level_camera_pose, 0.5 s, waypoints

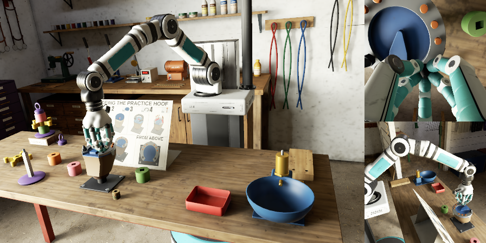R -340 427 998, -1 100 -1, 44 0 -90, 9, tips 0 -18 147, 17 -6 146, 8 8 146, -5 7 146, -10 -5 146. Base. Camera 596, -3 33 94, 100 9 0
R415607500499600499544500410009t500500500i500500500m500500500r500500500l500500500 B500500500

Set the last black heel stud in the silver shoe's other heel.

R415607500500600499443499418000t501510495i488502494m492488492r505494496l513502493
